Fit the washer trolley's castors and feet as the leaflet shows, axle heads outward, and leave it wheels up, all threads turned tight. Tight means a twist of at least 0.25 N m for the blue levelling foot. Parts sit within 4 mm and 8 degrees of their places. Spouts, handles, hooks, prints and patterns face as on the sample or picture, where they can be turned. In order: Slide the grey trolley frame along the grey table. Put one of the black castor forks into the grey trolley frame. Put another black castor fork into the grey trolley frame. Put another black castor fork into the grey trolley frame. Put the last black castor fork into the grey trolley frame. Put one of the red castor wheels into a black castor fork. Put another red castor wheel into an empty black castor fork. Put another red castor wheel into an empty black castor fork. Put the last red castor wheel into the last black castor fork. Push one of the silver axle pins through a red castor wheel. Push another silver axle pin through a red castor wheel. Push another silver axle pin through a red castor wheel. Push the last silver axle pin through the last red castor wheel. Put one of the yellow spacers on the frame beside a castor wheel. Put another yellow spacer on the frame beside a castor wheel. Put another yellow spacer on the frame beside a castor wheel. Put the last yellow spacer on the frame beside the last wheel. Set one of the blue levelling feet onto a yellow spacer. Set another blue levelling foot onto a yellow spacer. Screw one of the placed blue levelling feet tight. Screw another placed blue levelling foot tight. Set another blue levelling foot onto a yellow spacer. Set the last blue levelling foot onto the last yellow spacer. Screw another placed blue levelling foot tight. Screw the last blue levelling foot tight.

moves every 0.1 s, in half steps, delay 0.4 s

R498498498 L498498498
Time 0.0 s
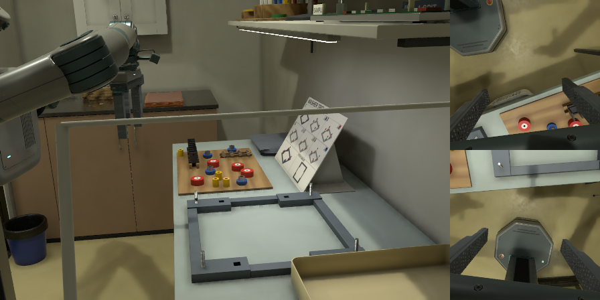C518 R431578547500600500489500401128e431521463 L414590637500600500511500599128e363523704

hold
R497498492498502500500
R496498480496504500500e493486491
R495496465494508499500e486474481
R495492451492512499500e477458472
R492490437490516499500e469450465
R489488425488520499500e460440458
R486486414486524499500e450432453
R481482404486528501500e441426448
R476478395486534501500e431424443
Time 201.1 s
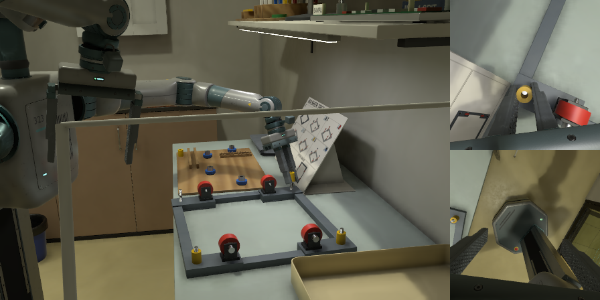C518 R436564440480598504409483464128e396480375 L554637592527592471427500432022e460566646

L498506502
L498492502
L498476500e502484500
L498460500
L496448500
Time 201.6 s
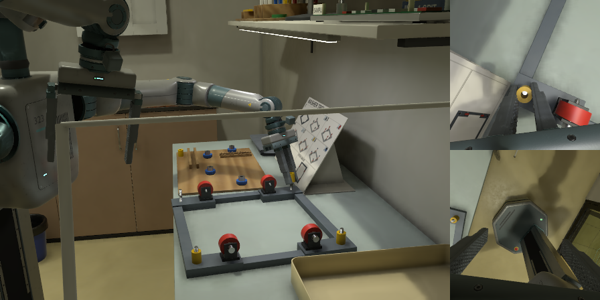C518 R436564440480598504409483464128e396480375 L554638592526592472427500432021e460566645

L496450500
L496460500
L498474500
hold
hold
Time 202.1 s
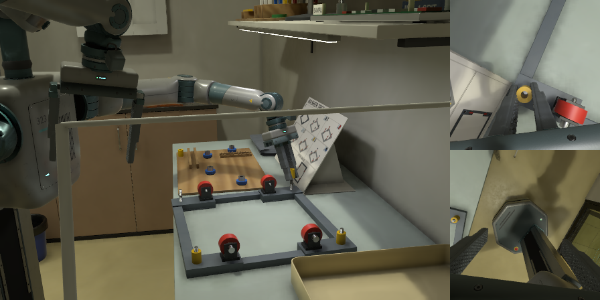C518 R436564441480598503409482464128e395480375 L554634592525593472427499432021e460563646

hold
L498502498504500502500
L498508500507500507500
L498512500509500509500
L498514500511500509500
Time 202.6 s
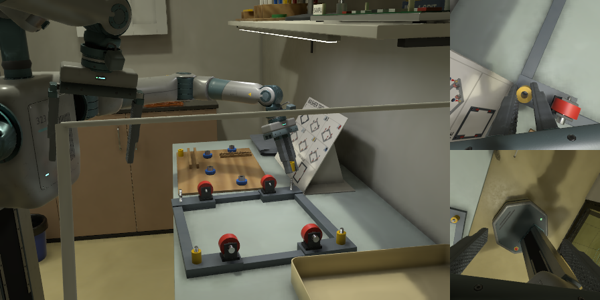C518 R436564440480598503409482464128e395480375 L554628592526593472427500432021e460561646

L496512498511500509500
L496510500509500507500
L496506500506500505500
hold
L498498500
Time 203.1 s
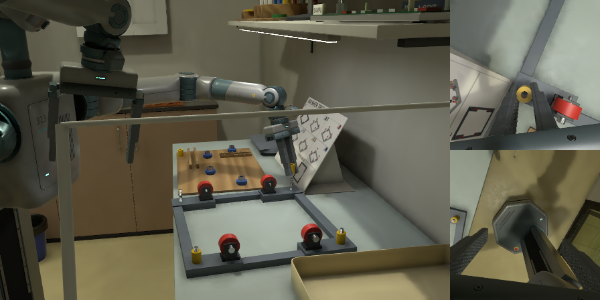C518 R436564440480598503409482464128e395480375 L554630592521595477427500432021e462561644

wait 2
L498506498
L498516498
L498522498
L498520500
L498522500
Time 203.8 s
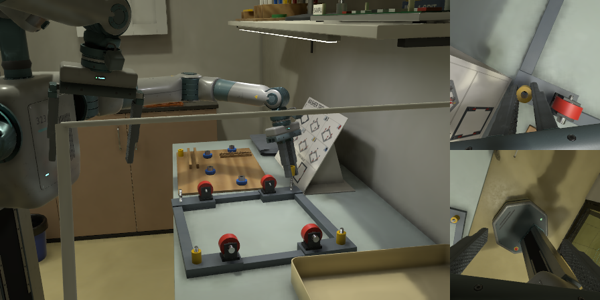C518 R436564440480598503409482464128e395480375 L554632592518596481427500432021e465561642

L498526500
L498532500
L498538500
L496540500
L496536500
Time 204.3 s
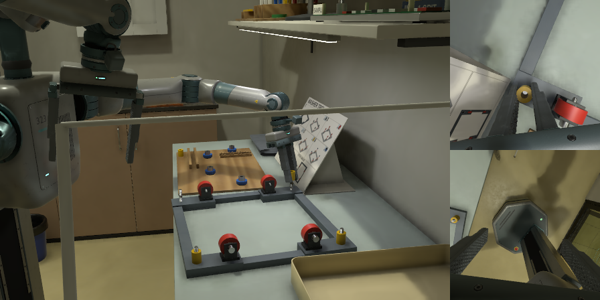C518 R436564440480598503409482464128e395480375 L554637592518596480427500432021e465562641

L498522500
hold
hold
hold
hold
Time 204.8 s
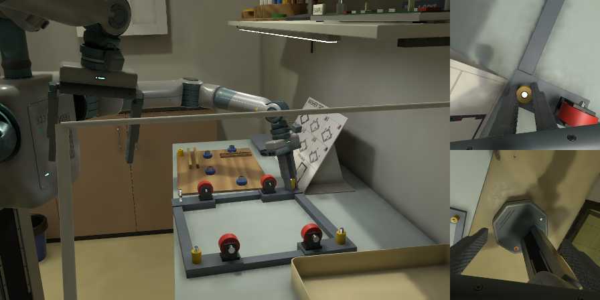C518 R436564440480598504409483464128e395480375 L554643592518596480427500432021e465566641

L498504500
L498490500
L498476500
L498460500
L496450500
L496448500
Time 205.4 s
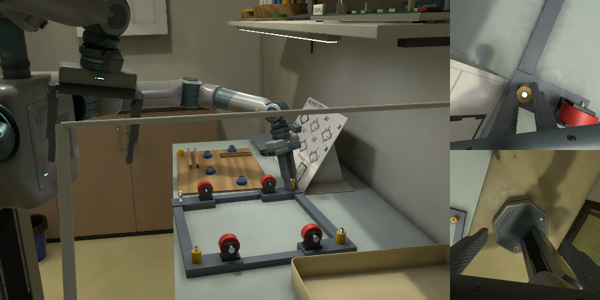C518 R436564440480598504409483463128e396480375 L554643592518596481427500432021e465566640

L498454500
L498462500e506478497
L498474500e502484498
hold
hold
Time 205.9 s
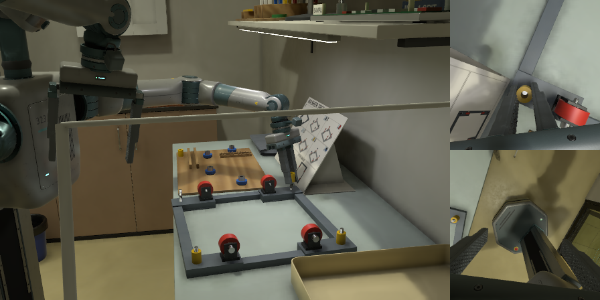C518 R436564440480598503409482464128e395480375 L554637592518596481427500432021e465563641

hold
hold
L498508500
L498518498
L498522498
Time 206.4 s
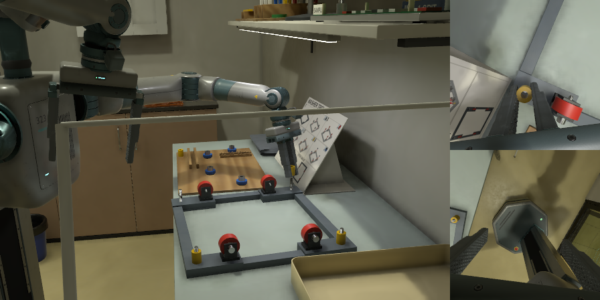C518 R436564440480598503409482464128e395480375 L554632592518596481427500432021e465560642

L498522498
L498526500
L498532500
L498536500
L498536500
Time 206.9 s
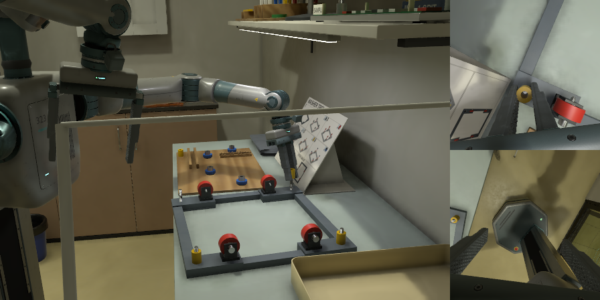C518 R436564440480598503409482464128e395480375 L554635592518596481427500432021e465561641

L498524500
L498510500
hold
hold
L498498500500500500515
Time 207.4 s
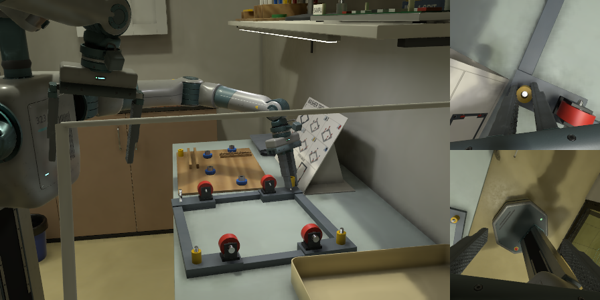C518 R436564440480598504409482464128e395480375 L554642592518596481427500432021e465564641

hold
hold
hold
hold
hold
hold
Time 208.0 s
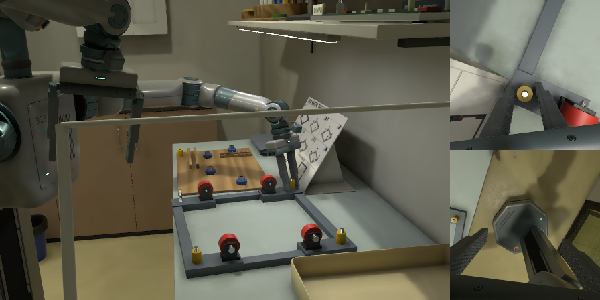C518 R436564440480598504409482464128e395480375 L554643592518596481427500432036e465565641

hold
L498476498
L496450500
L491414505500498500500
L482392516500496500500
L458396544500488500500
L433416572500480498500
L410450598500472498500
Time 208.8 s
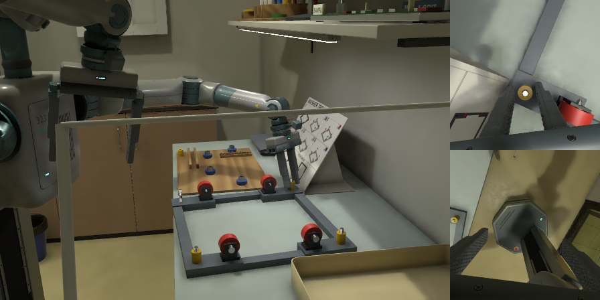C518 R436564441480598503409482464128e395480375 L554639592518596481427500432036e465564641

L399476609498468498500
L395492615498468498500
L395498615498468498500
L395498615500468496500
L395498615500468498500
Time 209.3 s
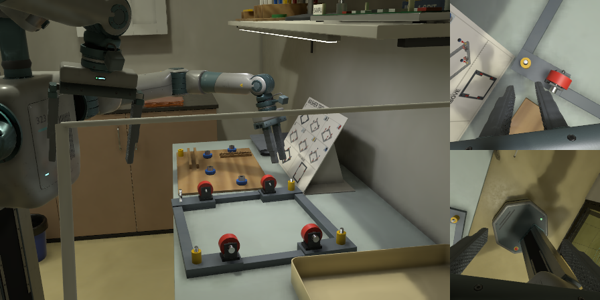C518 R436564440480598504409482463128e395480375 L542621605522596483436501423036e453557652

L395498615500468498500
L395496615498468498500
Re504502500 L395496615498468498500e365500527
L393498614498468498500
L395498613498468498500
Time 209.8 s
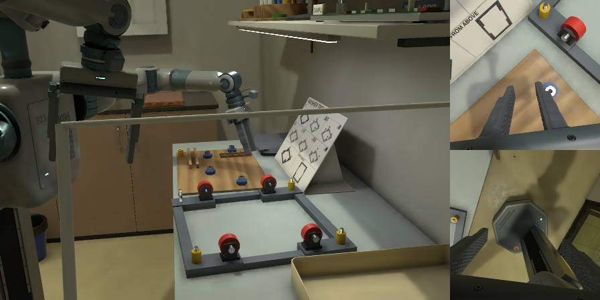C518 R436564441480598504409482464128e395480375 L519621631528595489457502410036e424556667

L393498614500468498500
L393498614500468498500
L393496614500468496500e382500493
L393496616500466496500e389504487
L393496616500466496500e395506482
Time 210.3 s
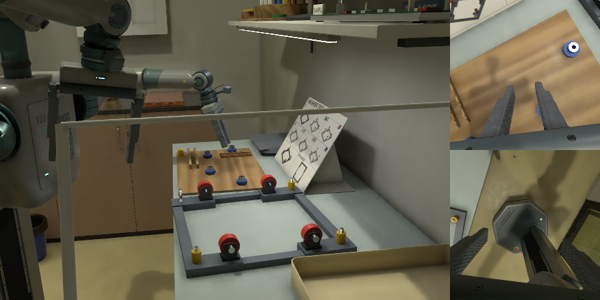C518 R436564441480598503409482464128e396480375 L497621656532595495480501402036e394556672

L393498616500468498500e404504479
L395498615500468498500e412502478
L395500615500468498500e420504476
L397506611500468496500e432504477
Re500498502 L411532596500472498500e446512481
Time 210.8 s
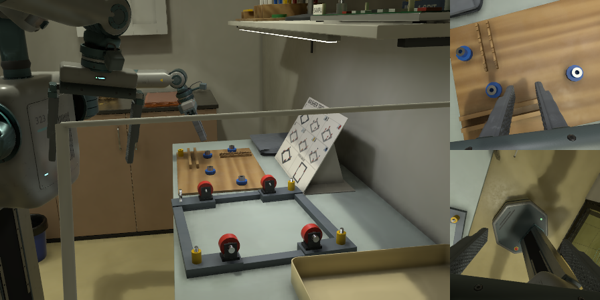C518 R436564441480598504409482464128e396481375 L476621679535594502503501400036e367556670

L429558574500478498500e465516487
L458568544e483522492
L478558522
L493534505
hold
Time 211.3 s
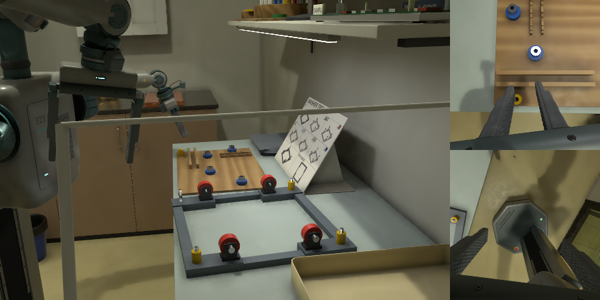C518 R436564440480598504409483464128e396481375 L452624704536593510528500404036e350557665

hold
hold
hold
L498512498
L498526498
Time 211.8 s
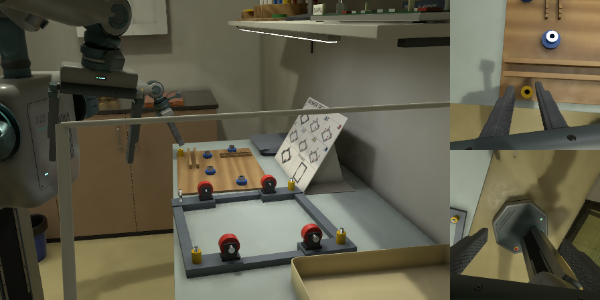C518 R436564441480598503409482464128e396480375 L448634709535593511531500405036e348560664

L498542498
L498546498
L496544498e504518500
L496534498
L496520498
L498508498500500500464
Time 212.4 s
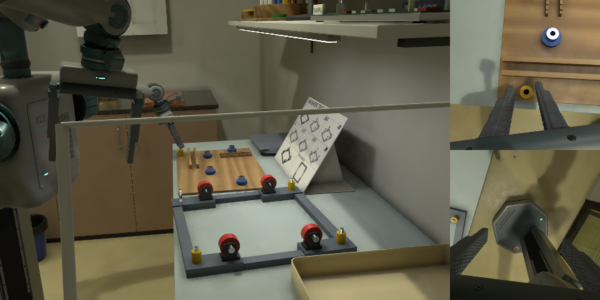C518 R436564441480598503409482464128e396480375 L448637709535593511531500405036e349561664

hold
hold
L498498500
L498494500
L498476500
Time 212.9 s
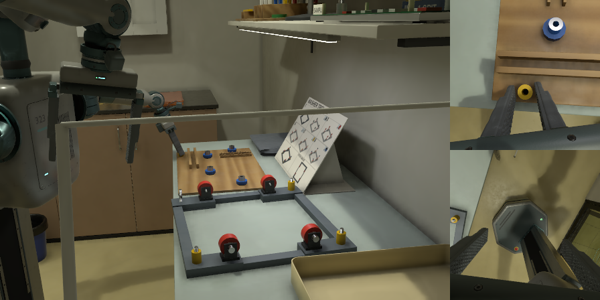C518 R436564441480598503409482464128e396480375 L448645708535593511531500405033e349564664

L498452498
L499418492500504498500e488478497
L500394480500510498500e482474494
L505396444500530500500e484480495
L511414405500552500500e486486495
L514448373500572500500e488498495
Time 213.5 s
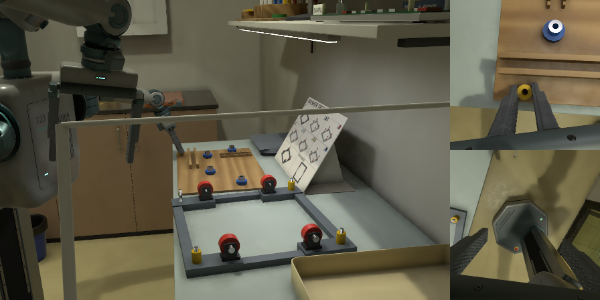C518 R436564441480598503409482464128e396480375 L448643709535593511531500405022e349562664

L514474357500582500500e496508498
L514492351498586500500
L513498346498586500500
L513500346498586500500e527508511
L511500346498586500500e533510513
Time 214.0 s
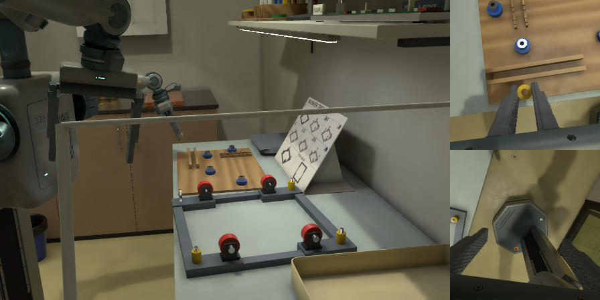C518 R436564440480598503409482464128e396480375 L449624698537593505511501401022e345558663

L510498348498586500500e548506519
L508498350498586500500e556500521
Re500502500 L506500352498586502500e572502525
L508496352498586500500e582500526
Re504492500 L508496354498586500500e600498526
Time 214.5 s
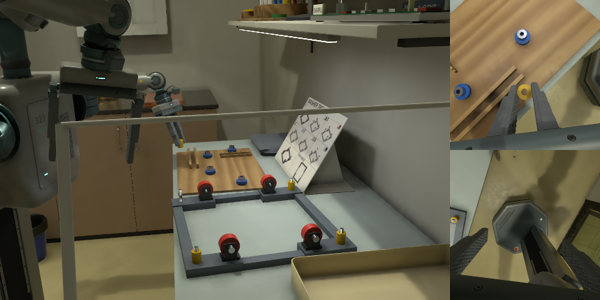C518 R436564441480598503409482464128e396480375 L453623663531593481445501416022e348560664

L506500354498586500500e610496524
L506496356498584500500e627496520
L503498358498584502500
L503498360500584502500
L505498362500584500500
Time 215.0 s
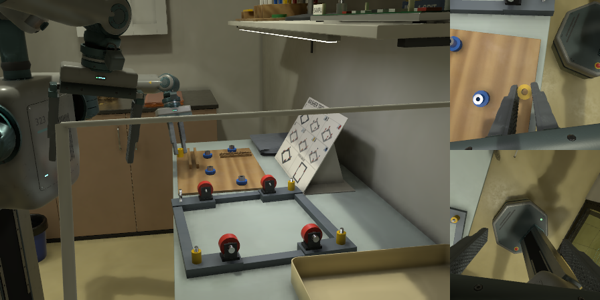C518 R436564441480598503409482464128e395481375 L456623631513593466406500466022e364560669

L505498362498584500500
L507498366498584500500
L506502374498578500500
L506508390498568500500
L503520422498548500500e621498453
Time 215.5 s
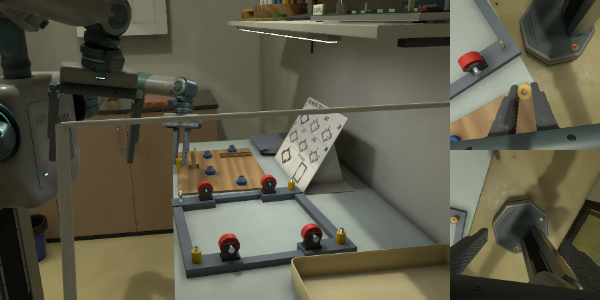C518 R436564441480598503409482464128e396480375 L458623601489593465405500530022e395558672

L500530456498528500500e573500471
L498526482
hold
hold
hold
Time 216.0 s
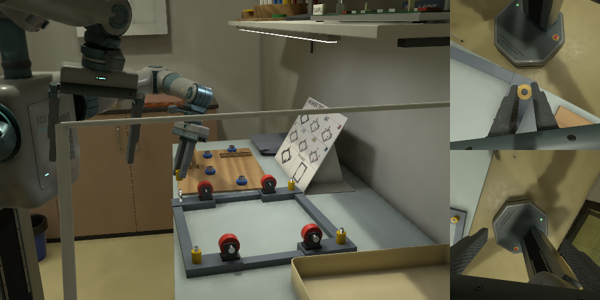C518 R436564440480598503409482463128e395480375 L460624575471593476435499576022e434556663

hold
hold
L500508500
L500518502502500498500
L500522500
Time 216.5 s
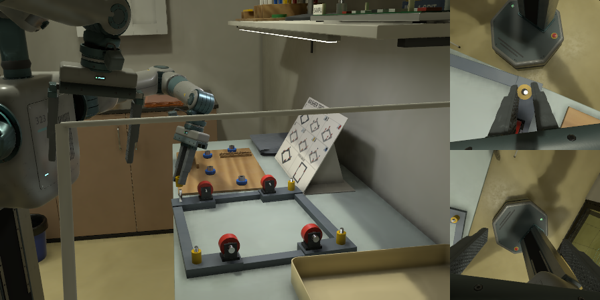C518 R436564440480598503409482464128e395480375 L460628573470593477438500579022e437556661

L498520500
L498520500
L498526500
L498532500
L498538500
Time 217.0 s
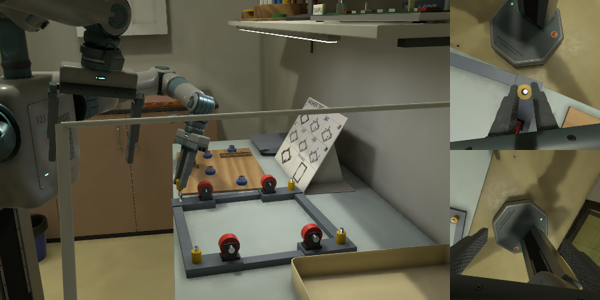C518 R436564440480598503409482464128e395480375 L460631573471593477438500579022e437557661

L498540500
L498536498
L498524498
hold
hold
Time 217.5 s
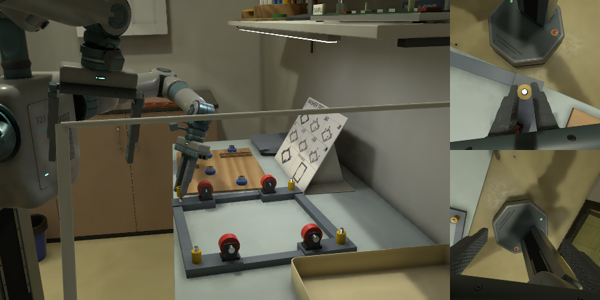C518 R436564440480598503409482464128e395480375 L460638573471593477438500579022e438559661

hold
hold
L498500500500500500514
hold
hold
hold
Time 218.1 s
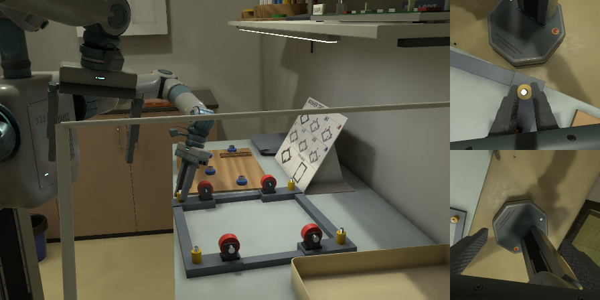C518 R436564440480598503409483464128e395480375 L460641573471593477438500579022e439560660

L498488498
L498472498
L498448500
L498424500
L498408500
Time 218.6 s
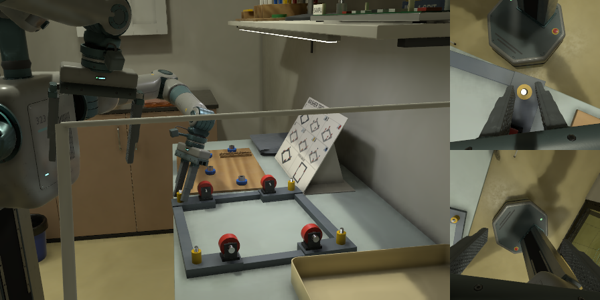C518 R436564440480598503409482464128e395480375 L460642573471593477438500579036e439560660

L498402500
Re504502500 L498414500e500472500
L498432498
L498456498
L498476498
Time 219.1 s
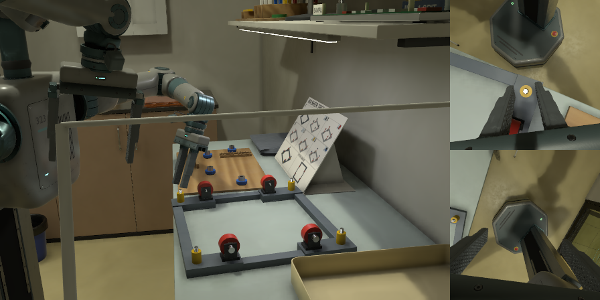C518 R436564440480598503409482464128e395480375 L460628573471593477438500579036e437558661

hold
hold
hold
hold
hold
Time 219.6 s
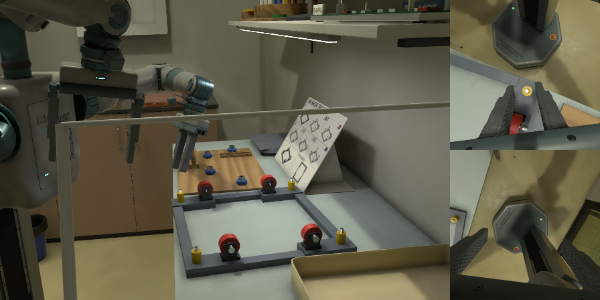C518 R436564440480598503409482464128e395480375 L460617573471593477438500579036e437553662

L498500498
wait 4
B500507505
B500519513
B500534522
B499547530
B498557537
B498562541
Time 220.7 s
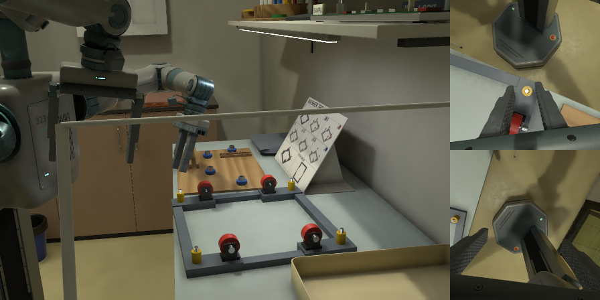C518 R436564441480598504409483463128e396480376 L460617574471593477438500579036e436553662

B498564543
B498563542
B498559540
L496498498 B498551535
B499541528
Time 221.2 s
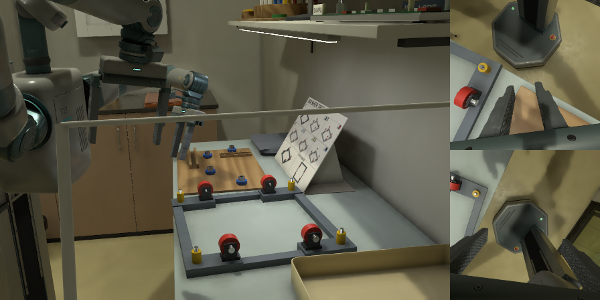C518 R446564475479598501413482453128e413480405 L455617609473593474430500571036e421553694

B499529519
B500514510
L501496492
hold
hold
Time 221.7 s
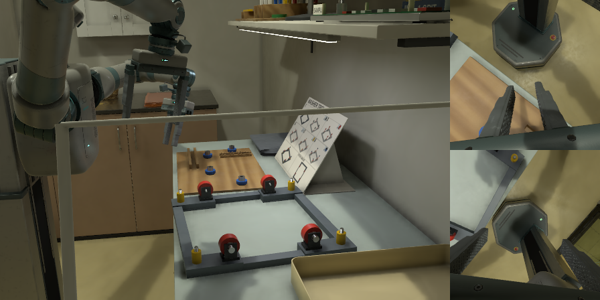C518 R452564513480598498420482443128e429480441 L444617647477593470421500562036e399553729

hold
hold
hold
hold
hold
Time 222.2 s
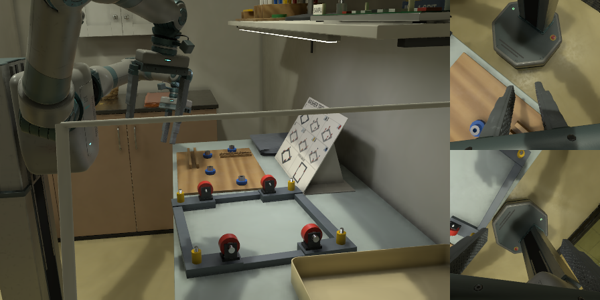C518 R453565518479598498421483441128e431481445 L441617652478593471420500560036e396553733

hold
hold
hold
R511496513512504503460e520526484 L515500491502490500518
R527492531526510506460e537554465 L534502481506478501500
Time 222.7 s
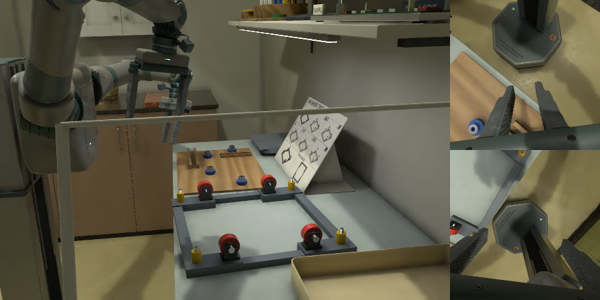C518 R453564520480598498421482441128e431480445 L441617654478593470420500560036e395553733

R551488557543518510460e561596446 L562506466512460501500
R569482575559526516466e570620438 L583510452514446503500
R582476590571530519500e564624442 L602512443518434504500
R591470597578534521500e549612450 L610512440518426502500
R595466601581534520500e542602462 L614514438520422502500
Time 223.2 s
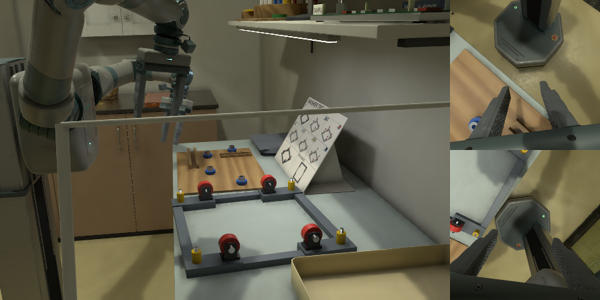C518 R454564521479598501421484441095e434484443 L442617653479593470418500557052e398553732

R597462602582536520500e539598470 L616514441520422500500
R599458602582536520500 L616514441520422502500
R601458598582536522500 L616514441522422502500
R598458590577534519500 L616514441522420502500
R591460579571532519500 L616514441522420500500
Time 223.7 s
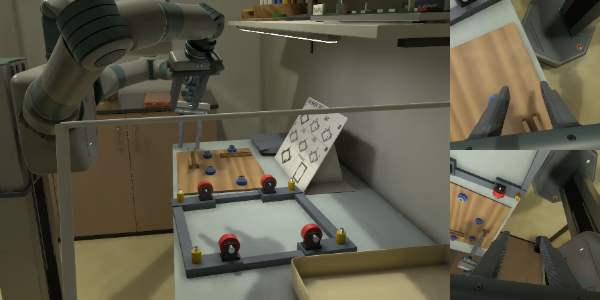C518 R473559541472579554410498456054e446507432 L465620642489596475401492510054e419551725

R573468561557526513500 L614512442520422500500e608486396
R550476545543520510500 L610516444520424500500e601484391
R528484525526512504500 L595532451516434500500
L576550461514446499500
L546556478508466499500
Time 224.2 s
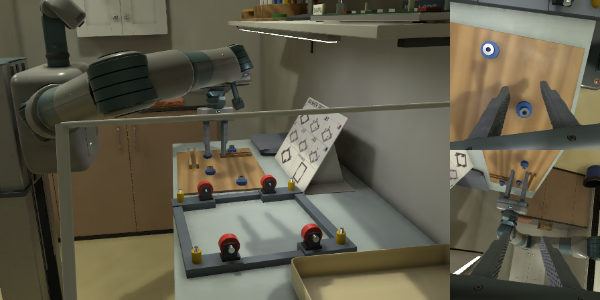C518 R492551560480536591403502478054e456529429 L488623630497599486410491457054e446547708

L521550492504482498500
L506532501
hold
R496498504 L498504502500500500500
hold
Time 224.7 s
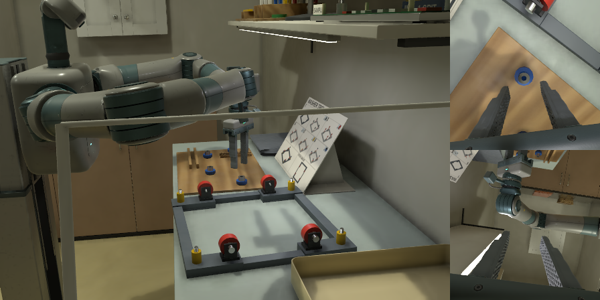C518 R501548566489512599401500489054e460539430 L511632619499600499444499417054e463548688

hold
hold
hold
L498496502
R498498504 L498496504
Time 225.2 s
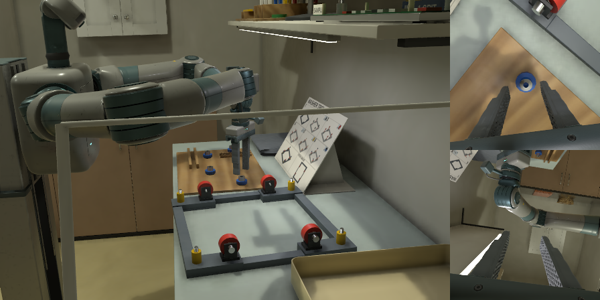C518 R501548567489512599401500489054e460539430 L512636619500600500446500416054e464550687

hold
R498498504
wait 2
R496498502 L498512498
L498526496500498500500
L498542496
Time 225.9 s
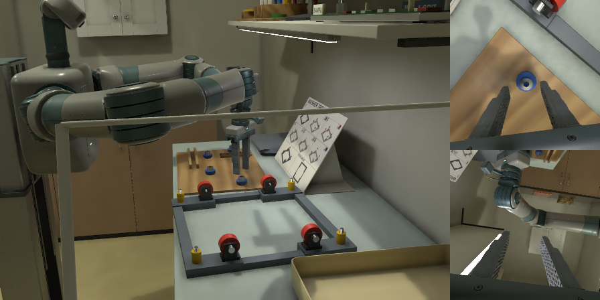C518 R501548567489512599401500489054e460539430 L512636619500600500446500416054e464550687

L498548496500498498500
L498546498
L498536498
L498522500
L498510500500500500460
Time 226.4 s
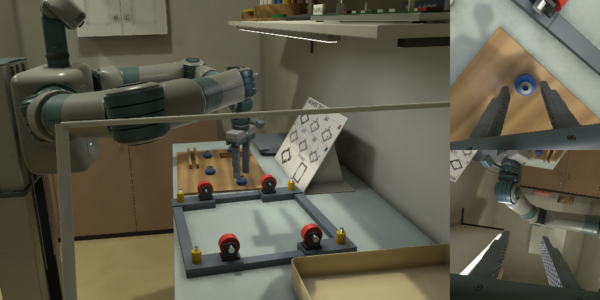C518 R501548567489512599401500489054e460539430 L512641619499600500447500415054e465552687

L498500502500500500460
L498498502500500500460
hold
L498494500
L498476500
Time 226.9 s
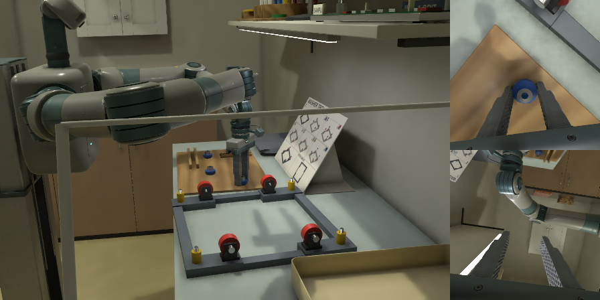C518 R501548567489512599401500489054e460539430 L512647618500600500447500415040e465557686

L498448498498500500500
L495410489488496503500e489458515
Re504492504 L490380475475492506500e479454526
L482362452453486512500e468466543
L476356431434480516500e456494558
L473356421422476519500
